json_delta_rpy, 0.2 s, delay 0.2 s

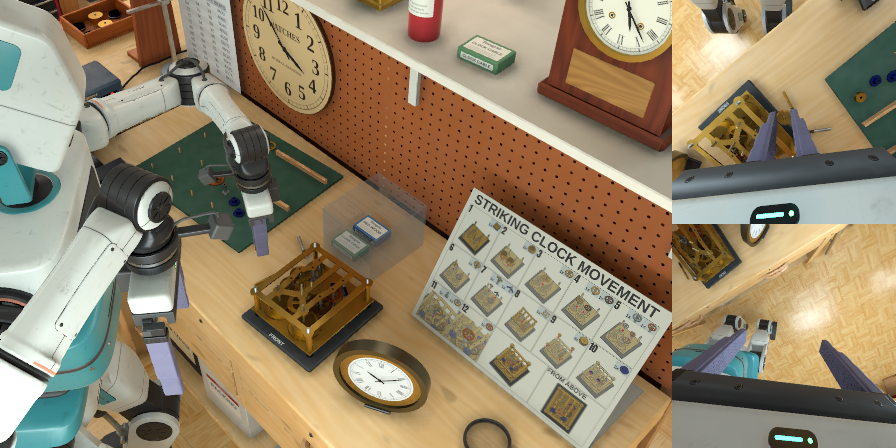R 301 -265 412, 0 0 -100, 0 -100 0, 128. L 400 177 129, 0 1 -100, -17 99 1, 23. Base. Camera 465 -866 1199, 6 71 -70, 100 -10 -1

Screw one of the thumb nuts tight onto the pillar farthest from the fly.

{"left": {"position": {"x": 15.8, "y": -39.3, "z": 2.1}, "rotation": {"roll": -0.2, "pitch": 0.0, "yaw": 19.8}, "grip": 0.11}}
